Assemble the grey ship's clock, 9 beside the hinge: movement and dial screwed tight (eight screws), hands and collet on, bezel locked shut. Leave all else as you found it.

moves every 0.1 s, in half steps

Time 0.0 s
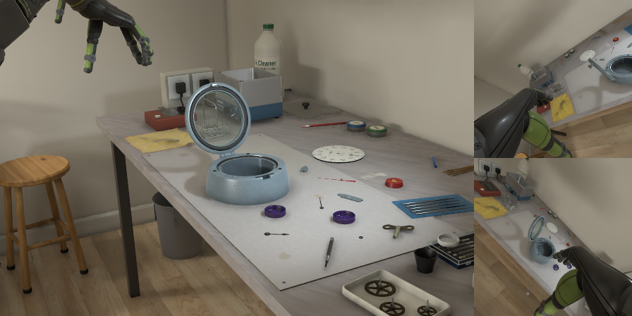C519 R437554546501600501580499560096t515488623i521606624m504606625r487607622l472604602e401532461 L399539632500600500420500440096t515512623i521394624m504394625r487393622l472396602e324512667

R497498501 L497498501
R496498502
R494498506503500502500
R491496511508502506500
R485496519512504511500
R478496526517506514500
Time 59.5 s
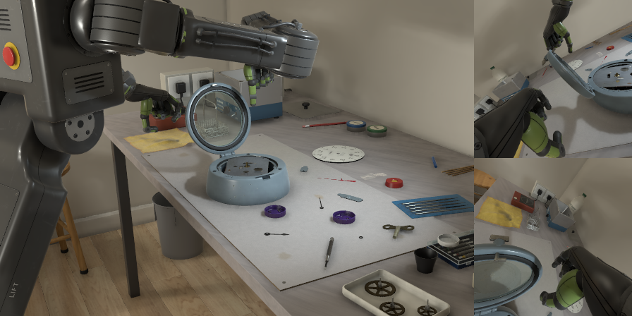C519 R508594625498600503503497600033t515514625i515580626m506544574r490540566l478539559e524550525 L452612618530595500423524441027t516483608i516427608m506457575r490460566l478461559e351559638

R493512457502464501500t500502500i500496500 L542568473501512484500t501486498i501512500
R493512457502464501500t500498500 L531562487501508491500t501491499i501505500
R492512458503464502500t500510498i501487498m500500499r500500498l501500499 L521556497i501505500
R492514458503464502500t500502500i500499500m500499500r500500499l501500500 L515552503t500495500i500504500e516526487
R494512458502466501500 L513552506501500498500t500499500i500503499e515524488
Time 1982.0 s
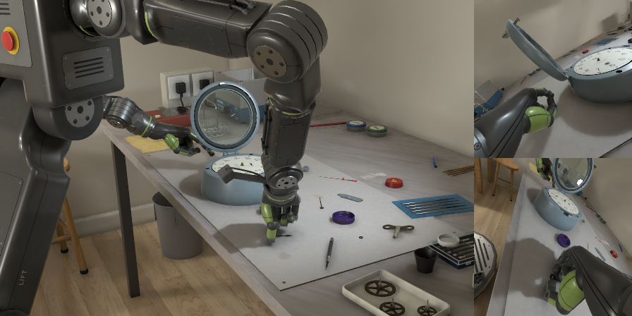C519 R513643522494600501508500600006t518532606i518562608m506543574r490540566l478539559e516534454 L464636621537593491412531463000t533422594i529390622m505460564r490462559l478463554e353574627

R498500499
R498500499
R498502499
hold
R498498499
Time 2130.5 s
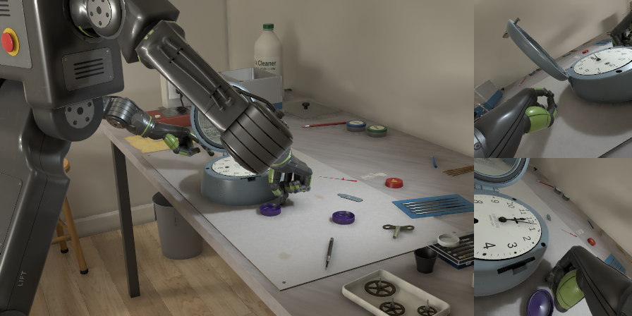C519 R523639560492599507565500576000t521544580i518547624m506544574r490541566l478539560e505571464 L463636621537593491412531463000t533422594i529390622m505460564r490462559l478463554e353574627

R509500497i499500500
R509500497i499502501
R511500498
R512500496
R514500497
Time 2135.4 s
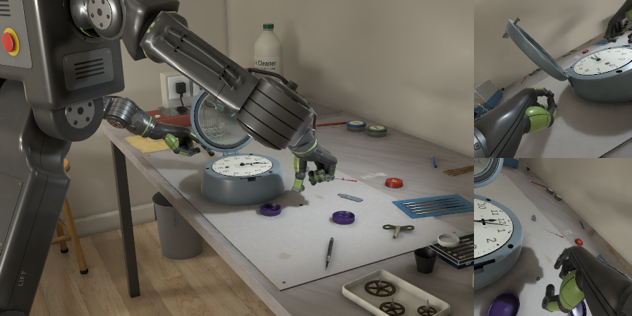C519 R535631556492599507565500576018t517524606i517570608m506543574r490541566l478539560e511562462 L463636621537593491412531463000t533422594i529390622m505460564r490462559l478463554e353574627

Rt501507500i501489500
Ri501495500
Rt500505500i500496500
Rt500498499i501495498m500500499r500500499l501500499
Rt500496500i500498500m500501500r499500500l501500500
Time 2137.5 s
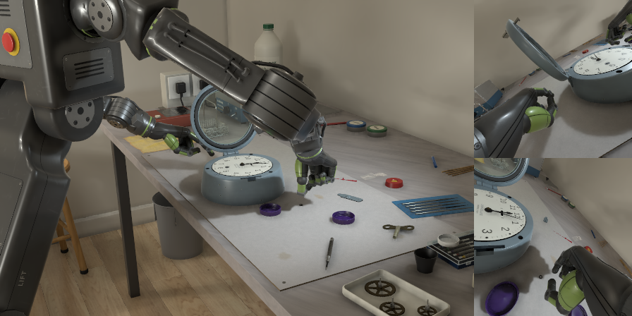C519 R535634557492600505547500588004t517533607i518560608m506544574r490540566l478539560e514558463 L463636621537593491412531463000t533422594i529390622m505460564r490462559l478463554e353574627

R497506501501478498500
R497506501501478498500
R497506501500478500500
R496506502498478499500
R496506502499478497500
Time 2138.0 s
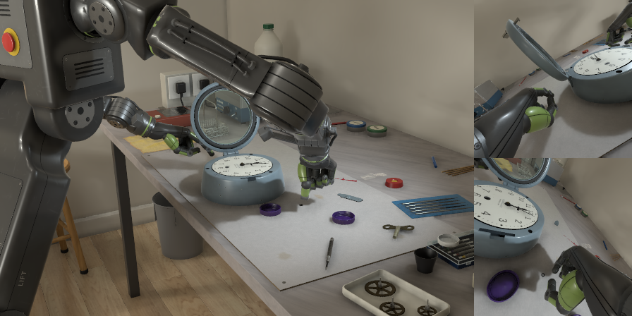C519 R535637557492600503527500596004t517533607i518560608m506544574r490540566l478539560e517557466 L463636621537593491412531463000t533422594i529390622m505460564r490462559l478463554e353574627

R497504501501486498500
hold
R497498501
hold
hold
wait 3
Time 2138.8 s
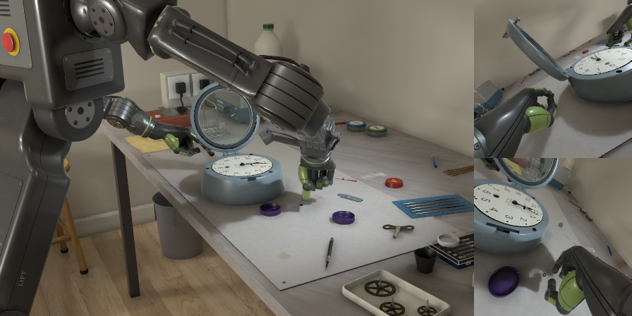C519 R535638557493600503521499598004t517533607i518560608m506544574r490540566l478539560e517557467 L463636621537593491412531463000t533422594i529390622m505460564r490462559l478463554e353574627

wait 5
R494502501
R491506503
R489508505
R489508505
R489510505
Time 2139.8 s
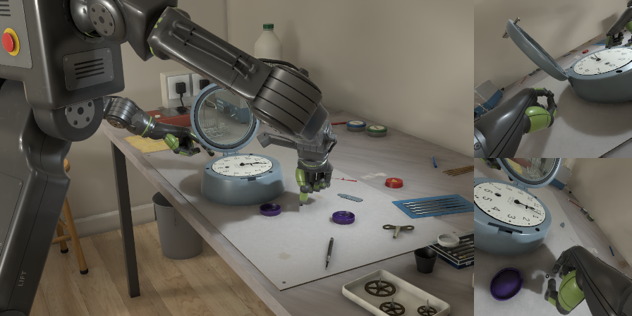C519 R533640558493600503521499598004t517533607i518560608m506544574r490540566l478539560e516559468 L463636621537593491412531463000t533422594i529390622m505460564r490462559l478463554e353574627

R489508505
R492508504500498500500
R493506503
R494502501500500500500
hold
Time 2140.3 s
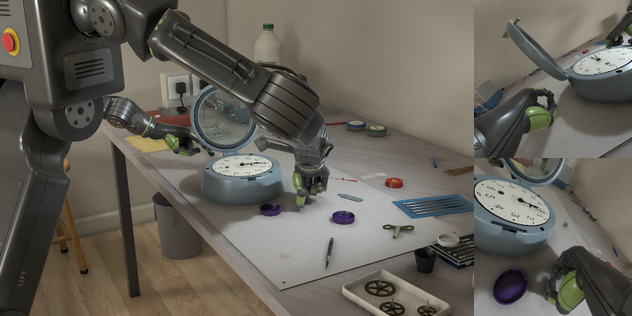C519 R532642559492600502521499598004t517533607i518560608m506544574r490540566l478539560e516561469 L463636621537593491412531463000t533422594i529390622m505460564r490462559l478463554e353574627

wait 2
R498498499
hold
R498500499
hold
R497500501
R497500501
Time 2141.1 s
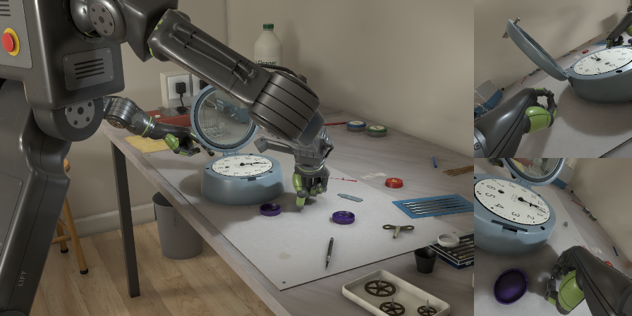C519 R532643559492600503521499598004t517533607i518560608m506544574r490540566l478539560e516561469 L463636621537593491412531463000t533422594i529390622m505460564r490462559l478463554e353574627

R497500501
R498500499
R498500499
R498500499
R498502499
hold
R498498499
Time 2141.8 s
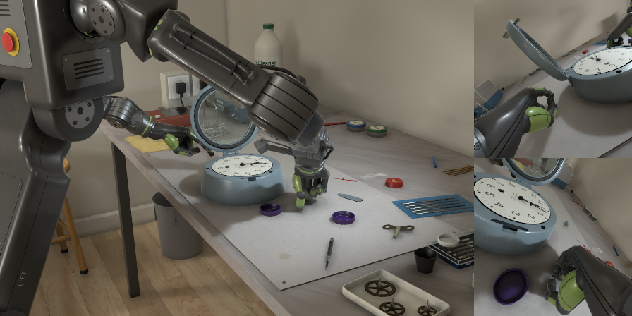C519 R532643559492600503521499598004t518533606i518560608m506544574r490540566l478539560e516561469 L463636621537593491412531463000t533422594i529390622m505460564r490462559l478463554e353574627

hold
hold
Ri499501500
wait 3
R497500501
R497502501
hold
hold
Rt500500501i500501501
hold
hold
R497502501497500501500
hold
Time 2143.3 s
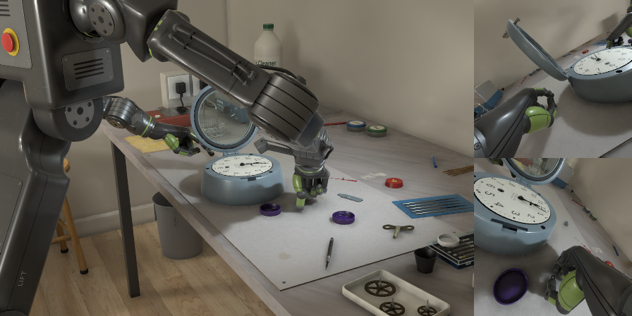C519 R532643559492600502521500598004t518533606i518561607m506544574r490540566l478539560e516561469 L463636621537593491412531463000t533422594i529390622m505460564r490462559l478463554e353574627

R498502499497500501500i499501501
hold
hold
Ri499501502
hold
hold
R497504498
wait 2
R498500499500500500500i499502502
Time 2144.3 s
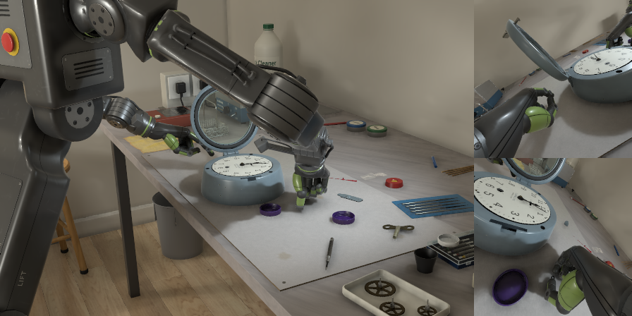C519 R532643560492600501521500598004t518533607i518560608m506543574r490540566l478539560e516562470 L463636621537593491412531463000t533422594i529390622m505460564r490462559l478463554e353574627

R497502498503500499500
hold
Ri499503501
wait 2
Rt500504500i501495500
hold
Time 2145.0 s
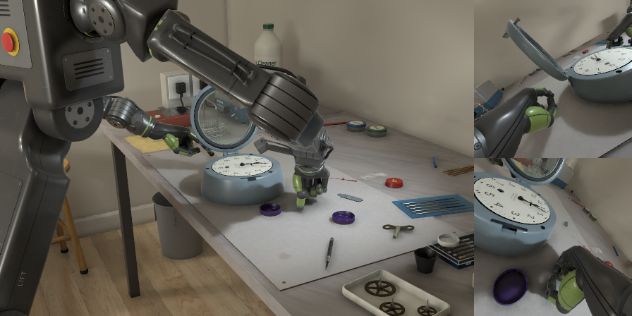C519 R532643560493600503521499598000t518536606i518559608m506543574r490540566l478539560e516561469 L463636621537593491412531463000t533422594i529390622m505460564r490462559l478463554e353574627

hold
Rt500502500i500495500
Rt500499500i500498500
Rt500499499i500498499m500500499r500500499l501500499
Rt501501498i501498498m500500497r500500497l501500497
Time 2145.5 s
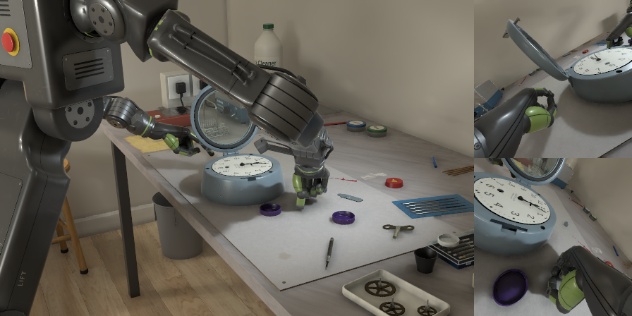C519 R532643560492600503521499598000t517536606i519555607m506543573r490540566l479539559e516561469 L463636621537593491412531463000t533422594i529390622m505460564r490462559l478463554e353574627

Rm500500497
R497502498t500503499i500497499m500500497r500500497l501500497
Rm500500497r500500497
R497502498m500500497l500500498
Rm500500497r500500497l500501498
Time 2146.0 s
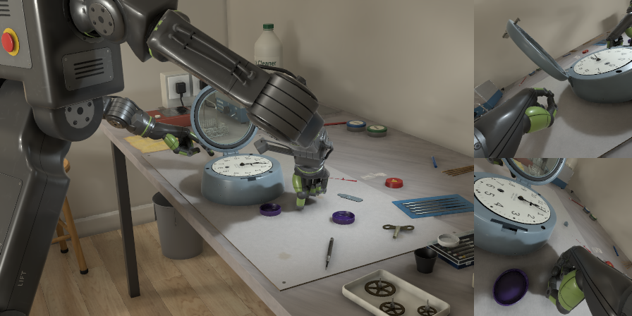C519 R532643560492600503521499598000t517536606i519555607m506544568r490540561l479539555e515561469 L463636621537593491412531463000t533422594i529390622m505460564r490462559l478463554e353574627

hold
Rm500501498r500501498l500501499
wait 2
R498494499t500502499r500501499
R498490499i500498500r500501500
R498490499m500499501r500500501
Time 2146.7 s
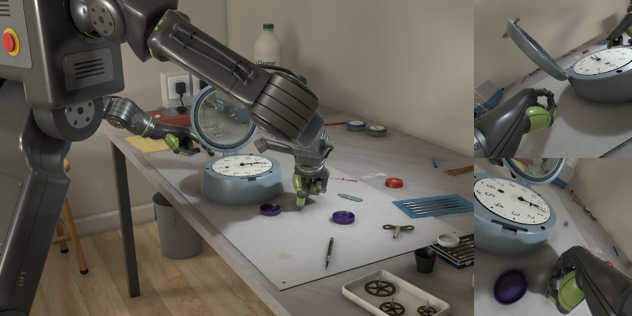C519 R532643559492600502521499598000t517536606i519555608m506544566r490542559l478540553e516561469 L463636621537593491412531463000t533422594i529390622m505460564r490462559l478463554e353574627

Rt500501500m500499502l500500501
Rr500500502
Rt501502500m500500502l500500502
hold
Rm500500502r500500501l501499501
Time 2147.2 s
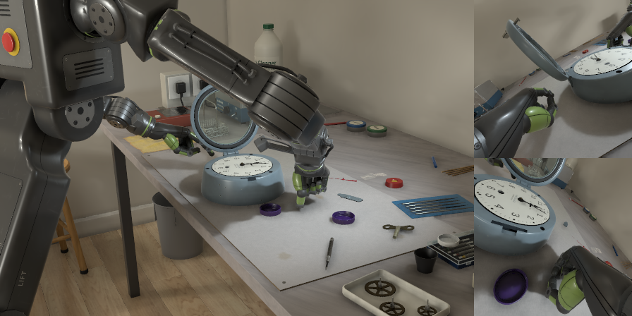C519 R532642559492600502521499598000t518536607i519554608m506543568r490541561l478540555e516561469 L463636621537593491412531463000t533422594i529390622m505460564r490462559l478463554e353574627

hold
R497496501
Rr500500501l500500501
R498494499
R498494499
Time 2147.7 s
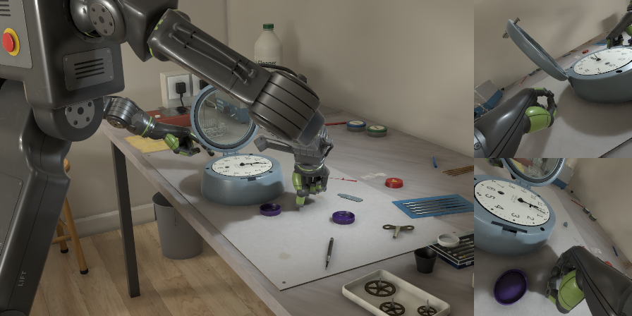C519 R532642559492600502521499598000t518536607i519554608m506543570r490541562l479540557e516561469 L463636621537593491412531463000t533422594i529390622m505460564r490462559l478463554e353574627

hold
R497496501
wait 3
R498496499
R498494499
hold
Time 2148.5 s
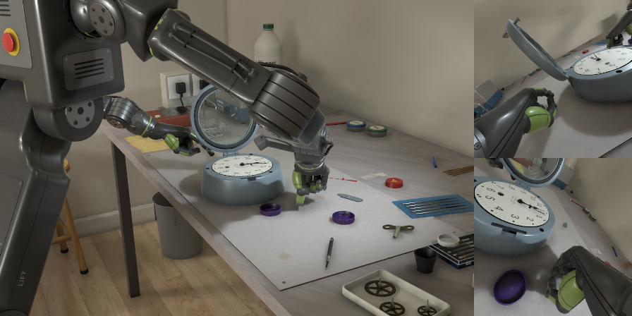C519 R532641559492600502521499598000t518536607i519554608m506543570r490541562l479540557e516560468 L463636621537593491412531463000t533422594i529390622m505460564r490462559l478463554e353574627

hold
R498496499
R498494499
hold
R497496501m500500501
R497496501
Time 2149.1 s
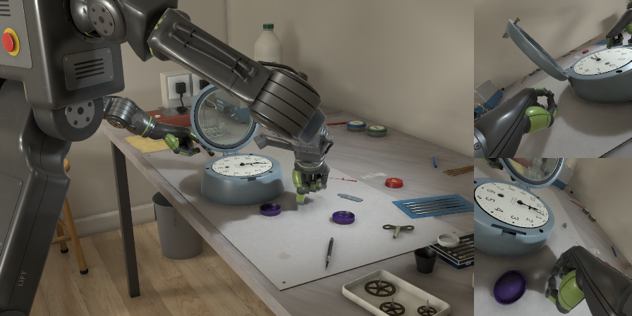C519 R532640559492600502521499598000t518536607i519554608m506543570r490541562l479540557e516560468 L463636621537593491412531463000t533422594i529390622m505460564r490462559l478463554e353574627

hold
hold
R498496499
hold
R498496499
R498494499
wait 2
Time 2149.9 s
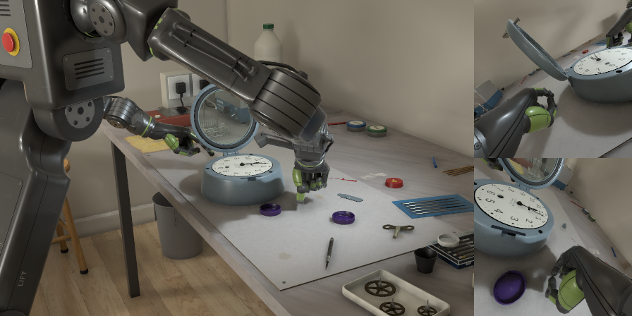C519 R532640559492600502521499598000t518536607i519554608m506543570r490541562l479540557e516559468 L463636621537593491412531463000t533422594i529390622m505460564r490462559l478463554e353574627

R497496501
R497494501
hold
hold
hold
R497484501
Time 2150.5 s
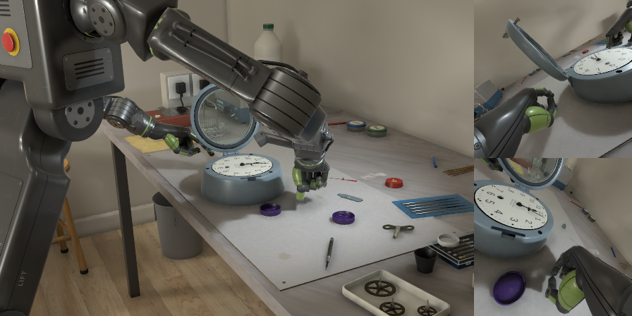C519 R532639559492600502521499598000t518536607i519554608m506543570r490541562l479540557e516559468 L463636621537593491412531463000t533422594i529390622m505460564r490462559l478463554e353574627

R493468503
R482458512
R471456522
R467456528
R464458529
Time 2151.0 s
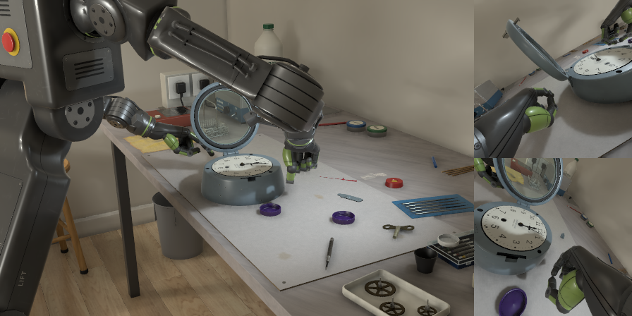C519 R526628564492600502521499598000t518536607i519554608m506543570r490541562l479540557e517557468 L463636621537593491412531463000t533422594i529390622m505460564r490462559l478463554e353574627

R459468533
R453480538500498500500
R451488542500496500500
R449492540500496500500
R449494540500496500500
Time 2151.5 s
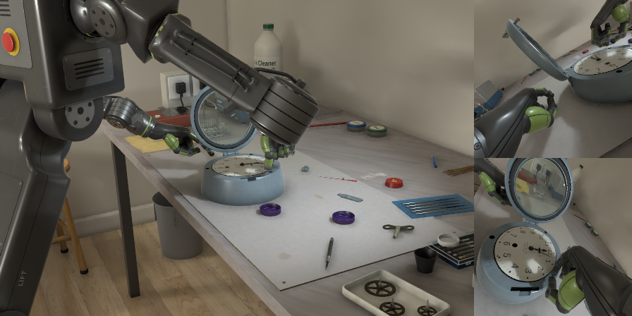C519 R514625575492600502519499598000t518536607i519554608m506543570r490541562l479540557e516564474 L463636621537593491412531463000t533422594i529390622m505460564r490462559l478463554e353574627

R449496540500496500500
R449494540500496500500
R452494540
R460498531
R471502522501498498500
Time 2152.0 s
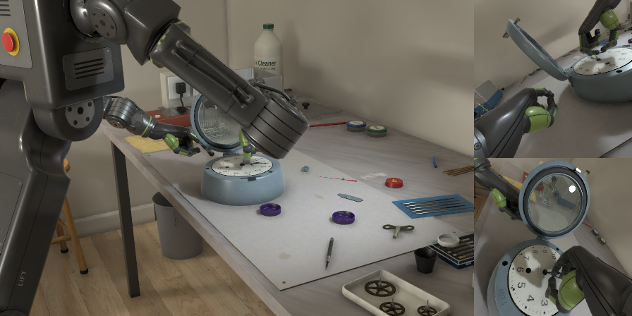C519 R502624585492600502517500599000t518536607i519554608m506543570r490541562l479540557e513573484 L463636621537593491412531463000t533422594i529390622m505460564r490462559l478463554e353574627

R478506514
R483506511
R491502506
hold
hold
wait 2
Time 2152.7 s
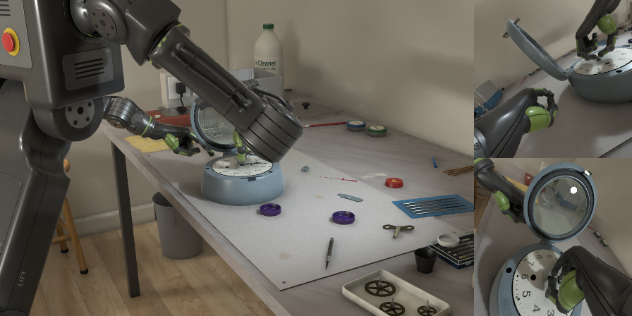C519 R500625587493600502516499599000t518536607i519554608m506543570r490541562l479540557e511576487 L463636621537593491412531463000t533422594i529390622m505460564r490462559l478463554e353574627

R498500499
R497500501
R497500501
hold
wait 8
R497498498
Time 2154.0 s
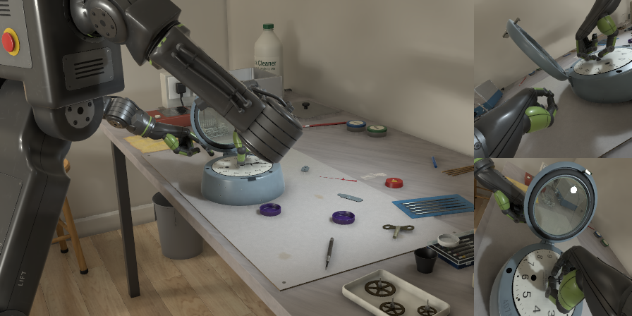C519 R499626588493600502516499599000t518536607i519554608m506543570r490541562l479540557e511576487 L463636621537593491412531463000t533422594i529390622m505460564r490462559l478463554e353574627

R497500498
R498500499
hold
hold
hold
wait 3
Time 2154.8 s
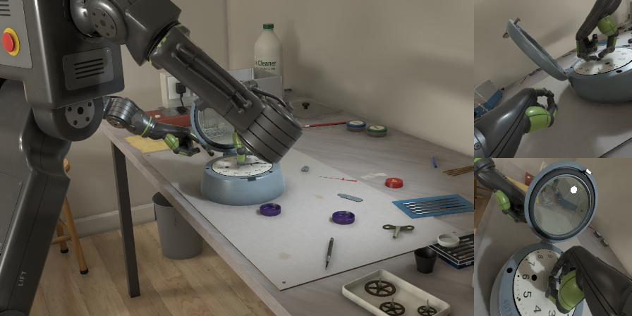C519 R499626588493600502516499599000t518536607i519554608m506543570r490541562l479540557e511576487 L463636621537593491412531463000t533422594i529390622m505460564r490462559l478463554e353574627

hold
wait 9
Rt500504497i501497498
Rt500507496i501494497m500501498r499500498l500500498
Rt500509495i501493496m500500497r499500497
Rm500500497l501501498
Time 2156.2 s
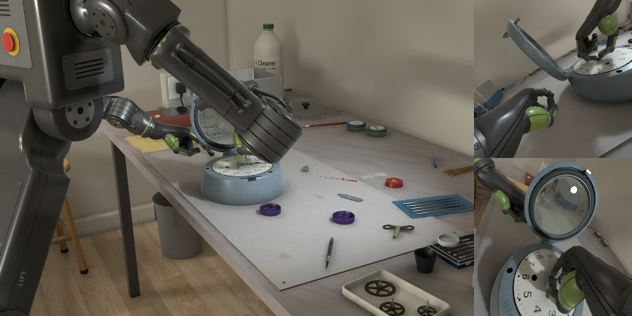C519 R499626588493600502516499599000t517536606i519555608m507544568r490541560l478540555e511576487 L463636621537593491412531463000t533422594i529390622m505460564r490462559l478463554e353574627

Ri502492496m500500497r500501497l501501498
Rm500500497l501501498
Rm500500497r500501497l500500498
hold
Rm500501498r500501498l500501498
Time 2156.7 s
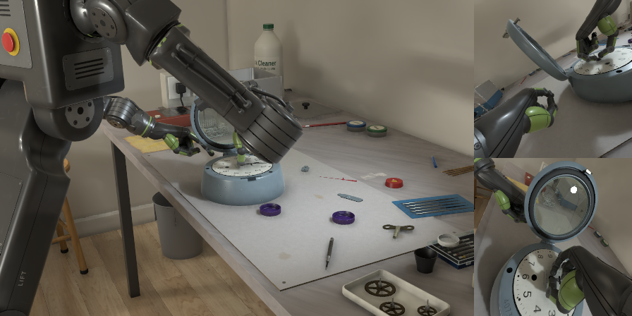C519 R499626587493600502516499599000t517537606i521554609m507544564r490542557l478541552e511576487 L463636621537593491412531463000t533422594i529390622m505460564r490462559l478463554e353574627

hold
R498500499
hold
hold
hold
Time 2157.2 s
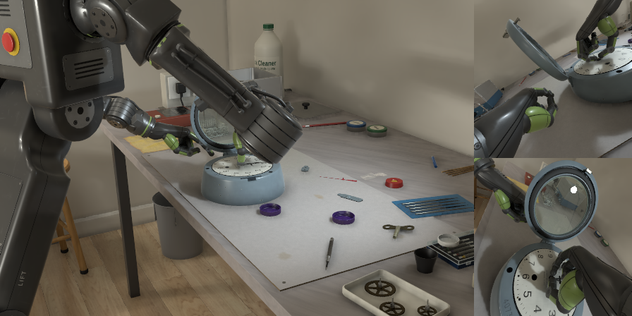C519 R499626587493600502516499599000t517537606i521554609m507545563r490543556l478542551e511576487 L463636621537593491412531463000t533422594i529390622m505460564r490462559l478463554e353574627

hold
hold
R498500499
hold
hold
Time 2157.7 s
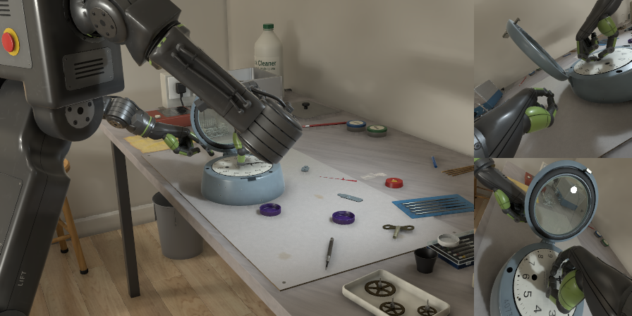C519 R499626587493600502516499599000t517537606i521554609m507545563r490543556l478542551e511576487 L463636621537593491412531463000t533422594i529390622m505460564r490462559l478463554e353574627

Rt502508496i500492495
hold
hold
hold
hold
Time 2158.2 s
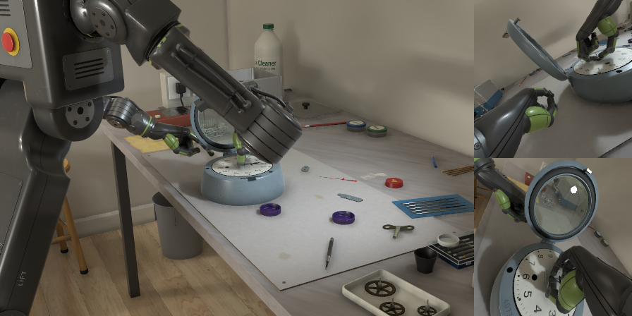C519 R499626587493600502516499599000t518536607i519554608m507545563r490543556l478542551e511576487 L463636621537593491412531463000t533422594i529390622m505460564r490462559l478463554e353574627

hold
hold
Rt501506497i501495496
Rt500502499i500498499
Rt500499500i500501500
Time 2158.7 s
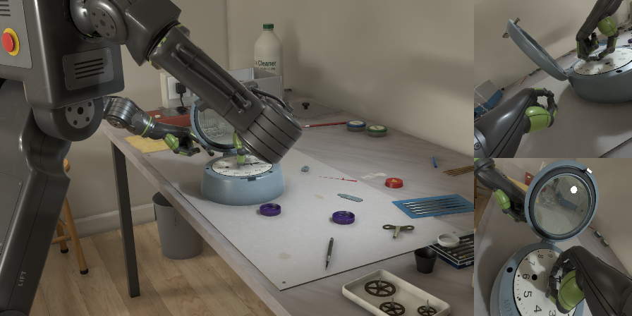C519 R499626587493600502516499599000t518536606i519554608m507545563r490543556l478542551e511576487 L463636621537593491412531463000t533422594i529390622m505460564r490462559l478463554e353574627

Rt500496500i500503500
Rt500494500i500505500
Rt500496500
Rt500499500i499504500m500499505r500498504l500498504
Rt500501500m500498507r500499504l500499503
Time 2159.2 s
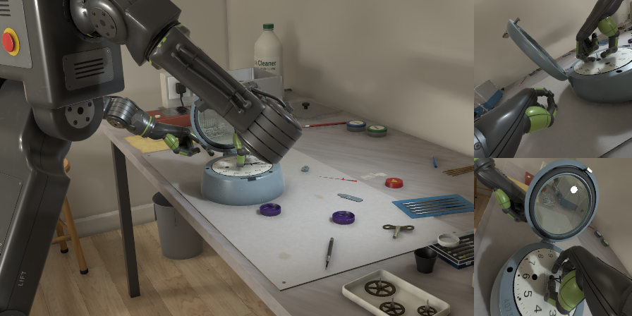C519 R499627587493600502516499599005t518532606i519560608m507544566r490541558l478541553e511576487 L463636621537593491412531463000t533422594i529390622m505460564r490462559l478463554e353574627

Rm500499507r500498507l501498505
Rt500501500m500500506l500500503
Rr500500503l500500503
Rm500501503r500500502l500500502
Rr500500502
Rl500500501
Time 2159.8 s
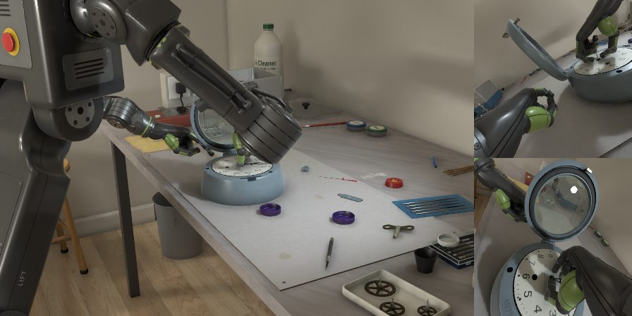C519 R499627587493600502516499599005t518533606i519561608m507544574r490540566l479540559e511576487 L463636621537593491412531463000t533422594i529390622m505460564r490462559l478463554e353574627

Rr500500501l501500501
Rr500500501
hold
R498496499l500499501
R498490499
R498484499
R498482499
R498484499
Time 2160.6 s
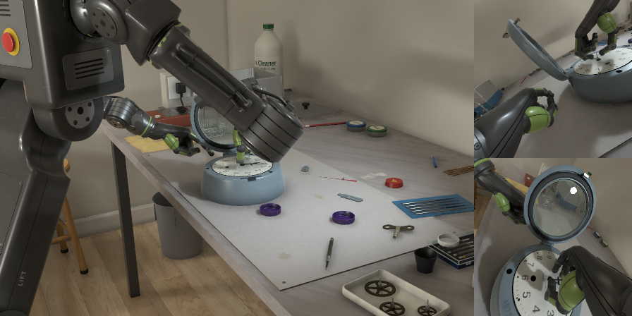C519 R499624587493600502516499599005t518533606i519561608m507544574r490540566l479539560e512575487 L463636621537593491412531463000t533422594i529390622m505460564r490462559l478463554e353574627

R498490499
hold
hold
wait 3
R498502499503500499500
R497508498504500501500
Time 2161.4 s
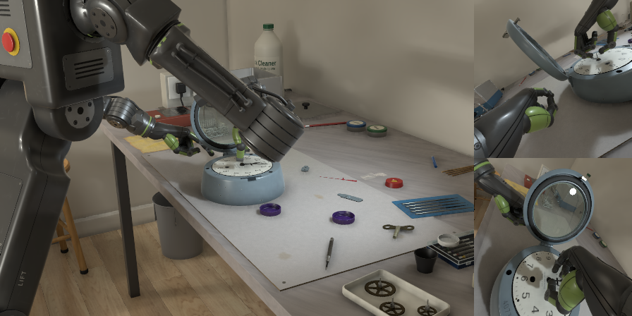C519 R499624588493600503516498599005t518533606i519561608m507544574r490540566l479539560e512575487 L463636621537593491412531463000t533422594i529390622m505460564r490462559l478463554e353574627

R498510496506500499500
R499510497506500499500
R498506499
R498504499
hold
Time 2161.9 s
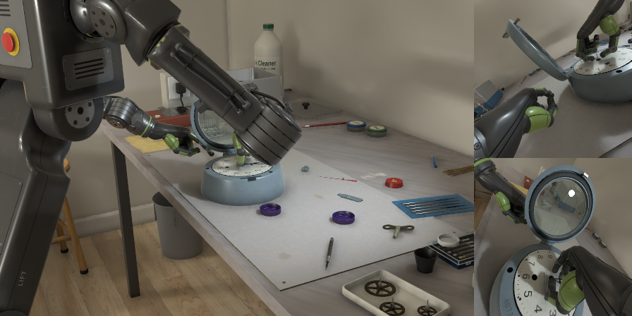C519 R499626587493600506516495599005t518533606i519561608m507544574r490540566l479539560e511576485 L463636621537593491412531463000t533422594i529390622m505460564r490462559l478463554e353574627

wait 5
R497498501
R496500499
hold
hold
hold
R501496498
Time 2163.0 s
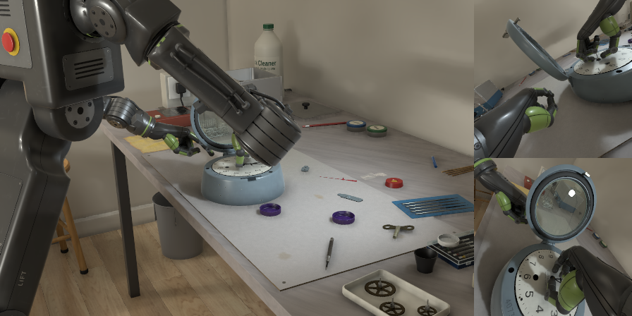C519 R499626587493600506516495599005t518533606i519561608m507544574r490540566l479539560e510576485 L463636621537593491412531463000t533422594i529390622m505460564r490462559l478463554e353574627

hold
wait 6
Rt500505500i500494500
hold
Ri500494500
Ri501494499
